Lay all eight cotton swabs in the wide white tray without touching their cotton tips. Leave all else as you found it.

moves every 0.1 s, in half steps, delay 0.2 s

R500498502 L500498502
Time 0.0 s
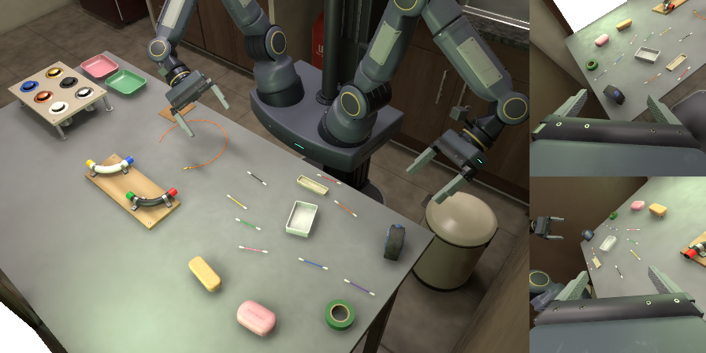C548 R454685464554550432417543465110e454611560 L576686402428561466481530594110e575606471

hold
L495500497
L484504486500498502500
L472506476501494504500
L463508469499492504500
L452510463499490504500
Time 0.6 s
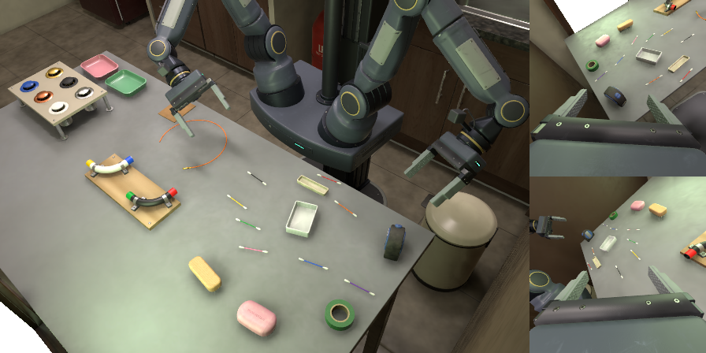C548 R454685464554550432417542465110e454611560 L573687399428560465479529593110e575607470

L439510459501488506500
L426512457504486510500
L414512459506484511500
L403512461510482511500
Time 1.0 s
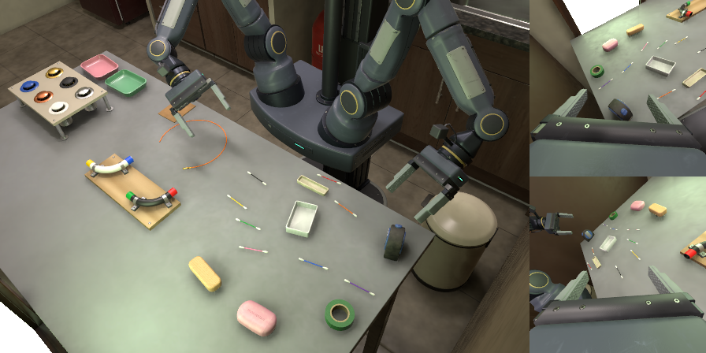C548 R454685464554550432417542465110e454611560 L560689390429557460470527591110e576607470

L398512468512480512500
L395514476514476512500
L404514481516472510500
L417512485520466509500
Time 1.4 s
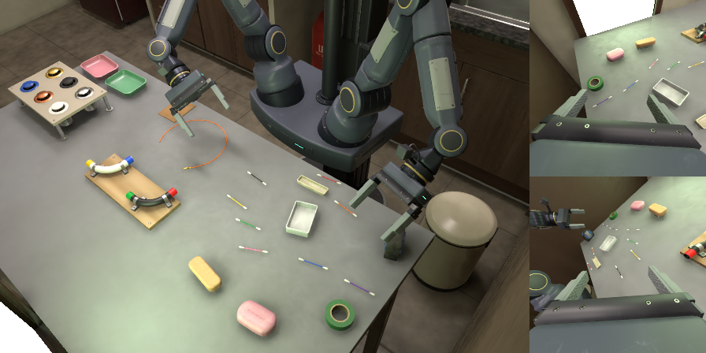C548 R454685464554550432417542465110e454611560 L538693383430555454455516588110e578608467

L433512486522460509500
L449512488521454507500
L464512492521452505500
L474512500523450504500
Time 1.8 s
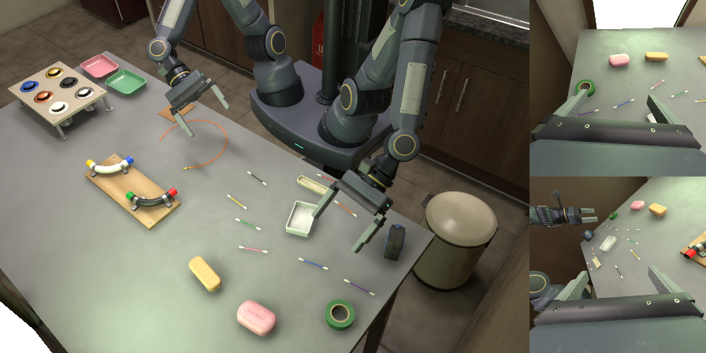C548 R454685464554550432417542465110e454611560 L523696379441559444431500573110e578608466

L479512509523450504500
L485514521523448502500
L491516532522450500500
L498514541522452499500
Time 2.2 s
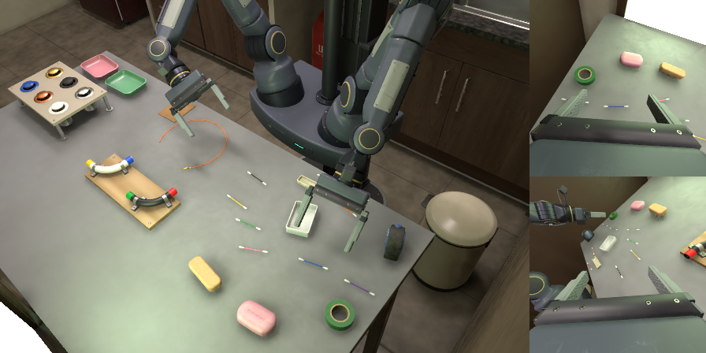C548 R454685464554550432417542465110e454611560 L519699380459566438412489546110e578609465

L504514550522454499500
L509512555519456495500e502504489
L514510561517458493500e504506487
L520508564515458492500
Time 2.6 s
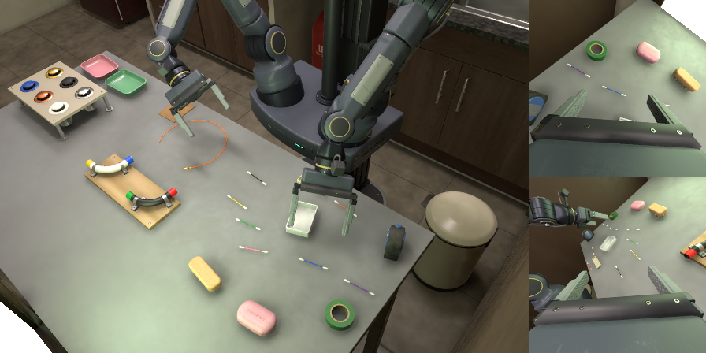C548 R454685464554550432417543465110e454611560 L518702389481576438402484511110e578609463

L526506563515460492500
L534504563515458494500
L543506564515454494500
L551508565515448496500
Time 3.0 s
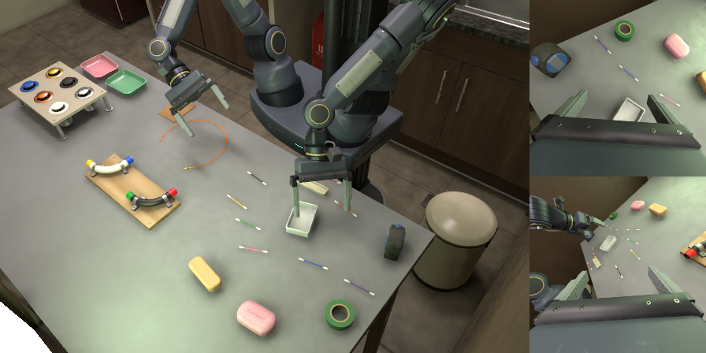C548 R454685464554550432417543465110e454611560 L524704403506584446404491475110e578609463

L550508559514450498500
L544506550512454498500
L535506539510464498500
L525504528508474499500
